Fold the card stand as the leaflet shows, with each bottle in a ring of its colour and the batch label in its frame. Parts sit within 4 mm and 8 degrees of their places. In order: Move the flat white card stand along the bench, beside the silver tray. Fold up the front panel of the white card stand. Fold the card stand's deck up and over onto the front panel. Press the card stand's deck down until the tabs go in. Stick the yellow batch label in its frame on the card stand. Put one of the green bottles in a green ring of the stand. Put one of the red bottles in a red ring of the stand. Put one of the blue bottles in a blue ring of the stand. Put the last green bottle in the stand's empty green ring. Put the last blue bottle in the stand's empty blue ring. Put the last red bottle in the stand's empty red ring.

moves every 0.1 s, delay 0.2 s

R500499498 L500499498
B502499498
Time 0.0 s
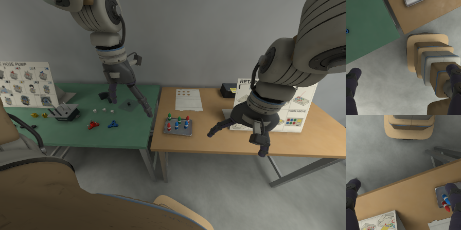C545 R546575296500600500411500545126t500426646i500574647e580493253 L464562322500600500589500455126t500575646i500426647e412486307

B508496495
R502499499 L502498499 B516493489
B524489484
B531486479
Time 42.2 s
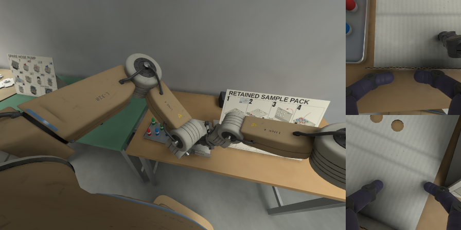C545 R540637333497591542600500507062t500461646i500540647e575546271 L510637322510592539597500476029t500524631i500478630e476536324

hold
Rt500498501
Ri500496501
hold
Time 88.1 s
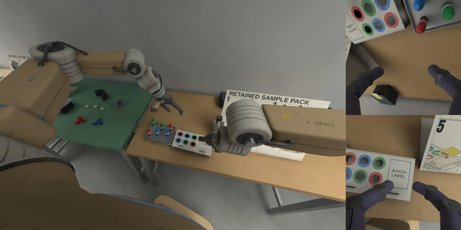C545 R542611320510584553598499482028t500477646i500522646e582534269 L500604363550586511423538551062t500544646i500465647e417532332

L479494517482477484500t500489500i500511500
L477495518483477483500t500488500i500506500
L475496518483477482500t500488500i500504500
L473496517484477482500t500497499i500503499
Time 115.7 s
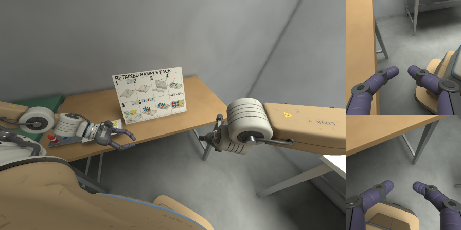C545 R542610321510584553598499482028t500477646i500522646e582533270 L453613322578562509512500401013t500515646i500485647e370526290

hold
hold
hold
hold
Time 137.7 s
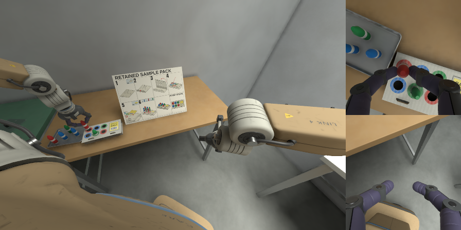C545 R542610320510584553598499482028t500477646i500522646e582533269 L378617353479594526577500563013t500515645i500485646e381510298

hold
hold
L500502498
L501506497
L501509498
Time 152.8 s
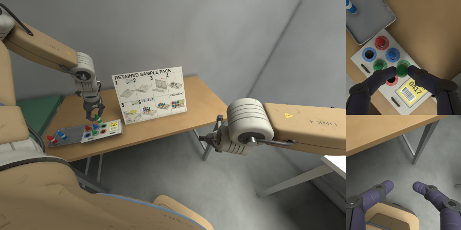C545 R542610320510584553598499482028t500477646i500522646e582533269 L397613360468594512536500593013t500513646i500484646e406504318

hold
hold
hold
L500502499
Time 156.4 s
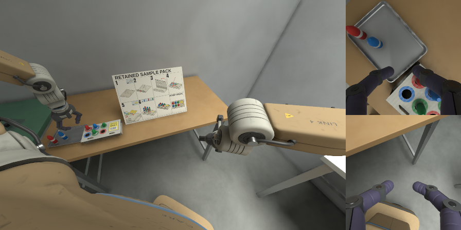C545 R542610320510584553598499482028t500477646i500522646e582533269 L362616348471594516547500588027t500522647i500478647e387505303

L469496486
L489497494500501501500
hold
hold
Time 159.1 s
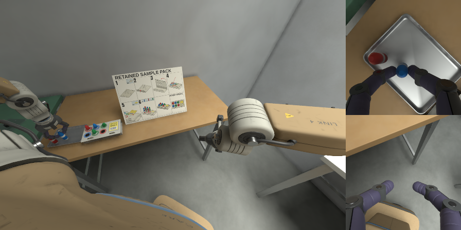C545 R543610320510584553598499482028t500477646i500522646e583533269 L348627343470594517551501586015t500514647i500483647e381514301

L501471499
L503457498
L506454498
L517464499500498500500
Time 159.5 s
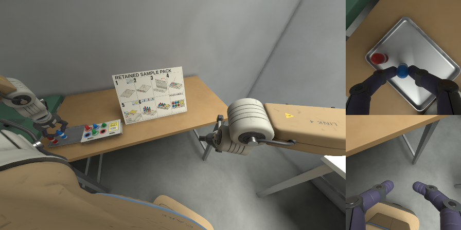C545 R543610320510584553598499482028t500477646i500522646e583533269 L348620343470594517551500586013t500514646i500484646e384506299

L535478500500495499500
L548491501500493499500e517488510
L554497501500492500500
L552501500499492500500
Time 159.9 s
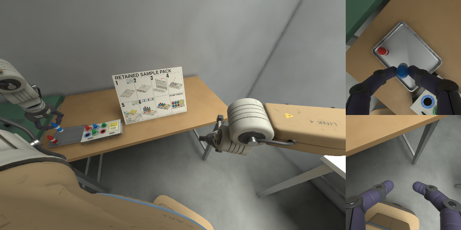C545 R543610320510584553598499482028t500477646i500522646e583533269 L358608343470594516547500588013t500514646i500484646e390496298

L547504500500492500500
L536512499500494500500
L520522499
L507522499500499499500
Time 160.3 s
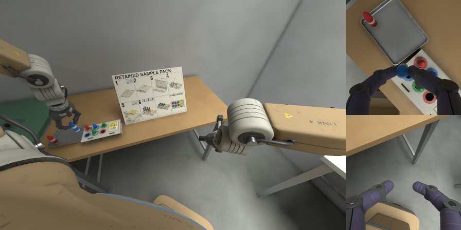C545 R542610320510584553598499482028t500477646i500522646e582533269 L379609343468594513537500593013t500514646i500484646e396497306

L501511499
hold
L501498498
hold
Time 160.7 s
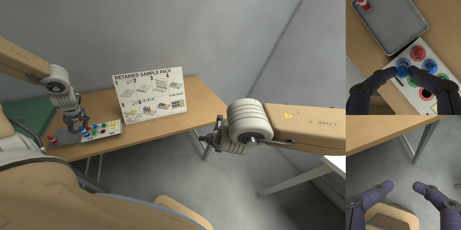C545 R542610320510584553598499482028t500477646i500522646e582533269 L382617343468594512535500594013t500514646i500484646e396502309

L499499499499500499500
L497500501498500497500
L497502501497500496500
L498503500
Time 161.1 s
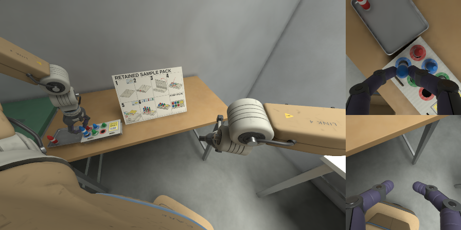C545 R542610320510584553598499482028t500477646i500522646e582533269 L382617344469594511535501594013t500514646i500484646e395502309

L500504499
L501506498
L500509498
L500513499
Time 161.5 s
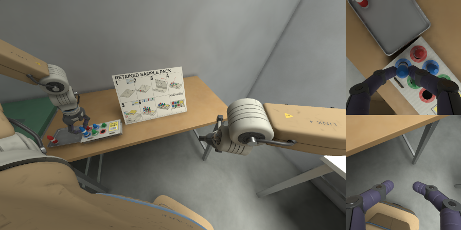C545 R542610320510584553598499482028t500477646i500522646e582533269 L381619344472596509535502594013t500514646i500484646e394504310

L500515499
L500515499
L500511498
hold
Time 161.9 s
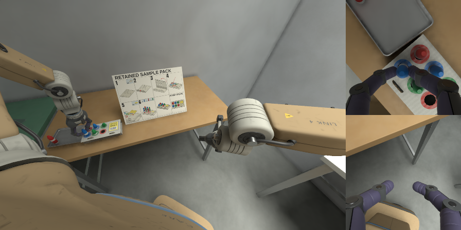C545 R542610320510584553598499482028t500477646i500522646e582533269 L381625344472596509535502594013t500514646i500484646e393510312

hold
L501498499
hold
hold
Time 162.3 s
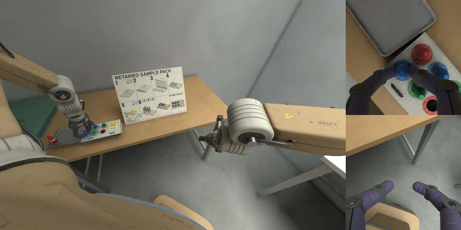C545 R542610320510584553598499482028t500477646i500522646e582533269 L381628344472596509535502593013t500514646i500484646e393511313

Lt500495498i500508497
Lt500501500i500501500
Lt500502500i500498500
Lt500504500i500496500
Lt500507500i500494500
hold
Li500498500
Lt500501500
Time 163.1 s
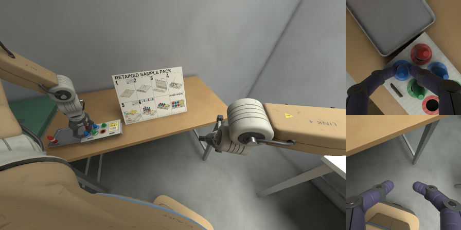C545 R542610320510584553598499482028t500477646i500522646e582533269 L381628344472596509535502593024t500520646i500479646e393511313

L500492498
L500482498
L497477498500501500500
L492477497500502501500
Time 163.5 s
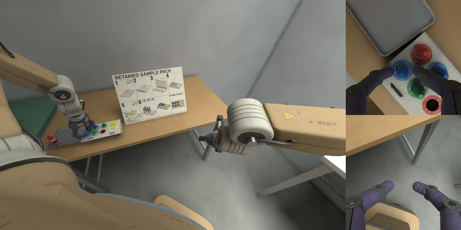C545 R542610320510584553598499482028t500477646i500522646e582533269 L381626344472596509535502594028t500522646i500478647e393509311

L480483495500506500500e497487488
L466489492501513500500
L457493490502518500500
L453494489502518500500
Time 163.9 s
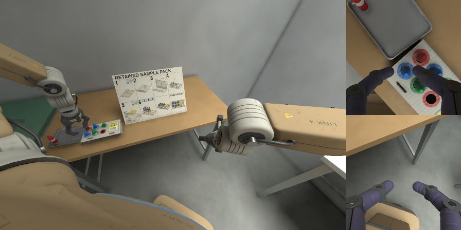C545 R542610320510584553598499482028t500477646i500522646e582533269 L375619343472595511541502591028t500522646i500478647e391503305

L452494489501518501500
L451494488501518502500
L452494488502518502500
L451493489503518502500
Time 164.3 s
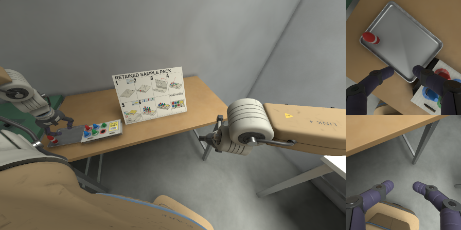C545 R542610320510584553598499482028t500477646i500522646e583533269 L356617340476595519564500577027t500522646i500478646e385502298

L462494491502514502500
L482497494
L496498497500502501500
L501498499
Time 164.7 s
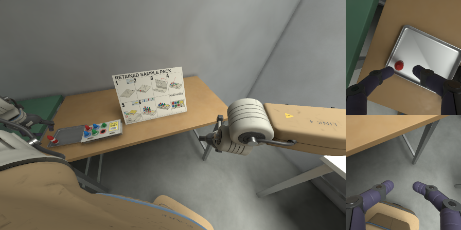C545 R543610320510584553598499482028t500477646i500522646e583533269 L338615337479594527579500561027t500522646i500478646e381505294

hold
L501504499t500503500i500497500
L501516498
L501525498t500503500
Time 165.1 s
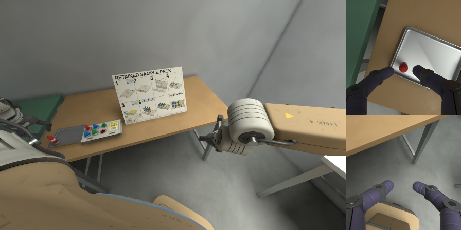C545 R543610320510584553598499482028t500477646i500522646e583533269 L338615337479594527579500561028t500522646i500478646e381505294

L501527498
L501520498
L501509498
hold
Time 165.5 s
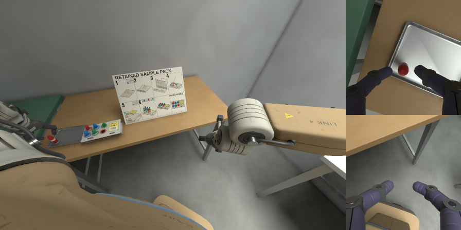C545 R543610320510584553598499482028t500477646i500522646e583533269 L338626336479594527579500561033t500525646i500475647e378513296

hold
hold
Lt500495500i500505500
hold
Lt500495500i500505500
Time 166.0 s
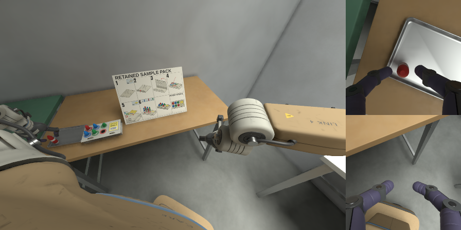C545 R543610320510584553598499482028t500477646i500522646e583533269 L338627336479594527579500561034t500525646i500475647e378514296

Lt500495500i500505500
Lt500495500i500505500
Lt500495500i500505500
Lt500495500i500505500
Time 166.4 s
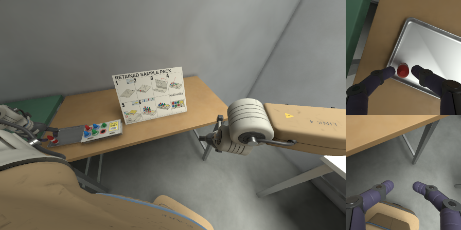C545 R543610320510584553598499482028t500477646i500522646e583533269 L338627336479594527579500561021t500519646i500481647e378514296

Lt500499499i500502499
Lt500495498i500508497
Lt500491496i500514494
L501496499t500489495i500516493
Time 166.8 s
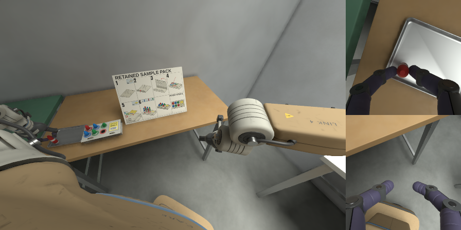C545 R543610320510584553598499482028t500477646i500522646e583533269 L338627336479594527579500561016t500516646i500483647e378514296

L501480499
L501463499
L503454499t500490496i500516494
L507455499500499500500t500491497i500514495
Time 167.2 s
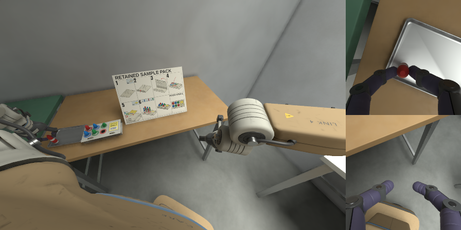C545 R543610320510584553598499482028t500477646i500522646e583533269 L339625336479594527579500561013t500515645i500485646e379512296

L521461503500497499500t500492497i500512495
L536469507500494499500t500491497i500514495
L547477510500492500500t500490496i500516494
L552485511500492500500
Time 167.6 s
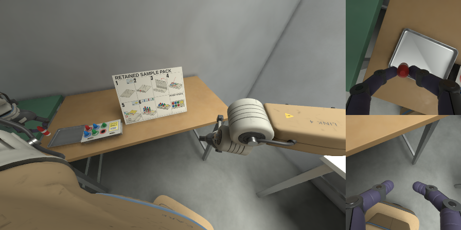C545 R543610320510584553598499482028t500477646i500522646e583533269 L344606338479594526578500563013t500515645i500485646e388494293

L552492511499492499500t500491497i500513495
L552496510499491499500t500495498i500508497e510496507
L553500510500490499500t500496499i500507498e499504505
L552502510500491500500e494512509
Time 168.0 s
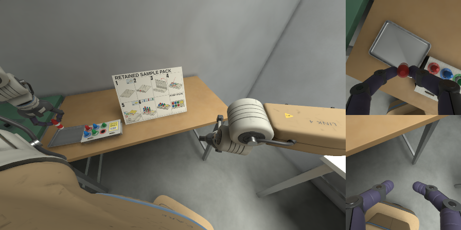C545 R542610320510584553598499482028t500477646i500522646e582533269 L365601342475594523569501572013t500515646i500485646e396488295

L551506511500492500500e499516520
L550510511500493500500e504520528
L546516510500493500500e511521534
L539522507500494500500e518521536
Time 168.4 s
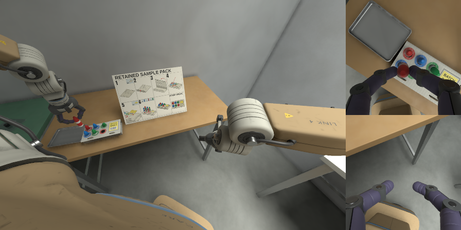C545 R542610320510584553598499482028t500477646i500522646e582533269 L387603347472594520559500580014t500516646i500485646e396493302

L524527504501496499500t500494498i500508497e515521530
L511529501t500495498i500507497e508522522
L502518499t500494498i500508497e502515512
Lt500493498i500509497e501507505
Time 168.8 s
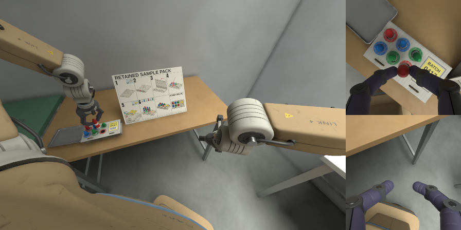C545 R542610320510584553598499482028t500477646i500522646e582533269 L399613350471594518553501585014t500515646i500485646e401502314

Lt500494498i500508497
L501498498t500495498i500507497
hold
L501502498
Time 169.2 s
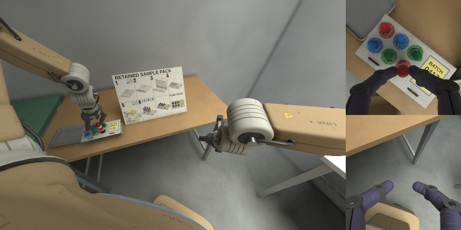C545 R542610320510584553598499482028t500477646i500522646e582533269 L400617350471594518553500585014t500515646i500484646e402503315

L501505498500500499500
L501508498
L501509498
L501511499
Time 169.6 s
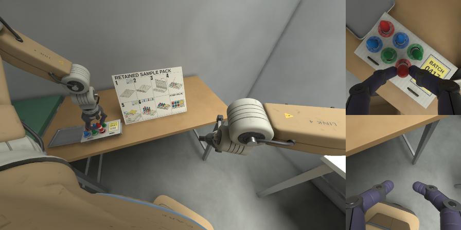C545 R542610320510584553598499482028t500477646i500522646e582533269 L400619350472594518553499585014t500515646i500484646e401505316

L500513499
L500515499
L500514499
L500508499
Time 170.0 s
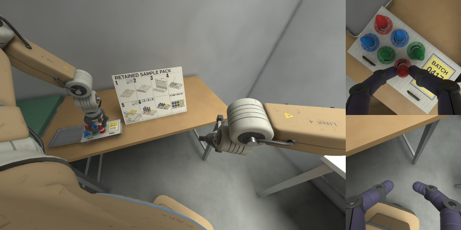C545 R542610320510584553598499482028t500477646i500522646e582533269 L400624349472594518553500585014t500515646i500484646e402510319

hold
hold
Lt500497499i500506499
Lt500499500i500502500
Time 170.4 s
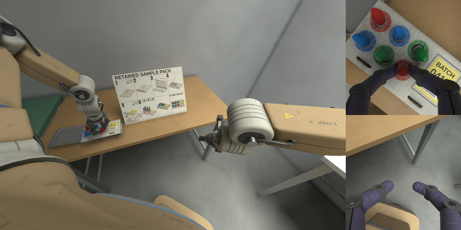C545 R542610320510584553598499482028t500477646i500522646e582533269 L400628350472594518553499585014t500515646i500484646e402512320

Lt500501500i500499500
Lt500503500i500497500
Lt500505500i500495500
Lt500504500
Lt500503500i500498500
Lt500502500i500499500
L501496498
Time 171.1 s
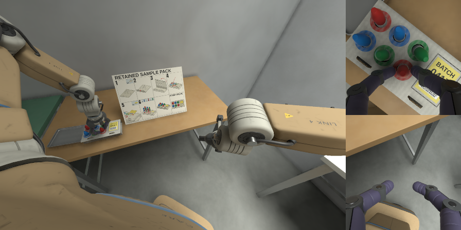C545 R542610320510584553598499482028t500477646i500522646e582533269 L400628350472594518553499585024t500520646i500479647e402512320

L501486499
L501476500
L502475504499496499500
L505479509499492497500
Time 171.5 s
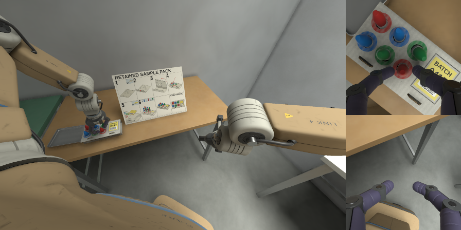C545 R542610320510584553598499482028t500477646i500522646e582533269 L400623350472594518553499585026t500522646i500479647e401508318

L507488517498487495500
L509495523497484494500
L509499524497482494500
L509500522497482495500
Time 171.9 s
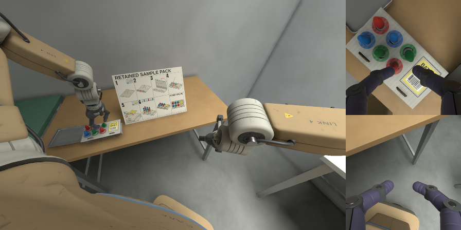C545 R542610320510584553598499482028t500477646i500522646e582533269 L403618357476596511538499592026t500522646i500479647e404507318

L506506515498488497500
L503513507500495498500
L501518502
L499518500
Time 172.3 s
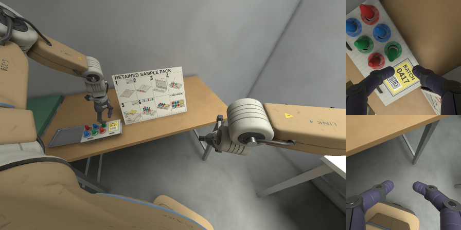C545 R542610320510584553598499482028t500477646i500522646e582533269 L406622363480598504521501598026t500522646i500479647e408512323

L499511498
L500503498
hold
hold
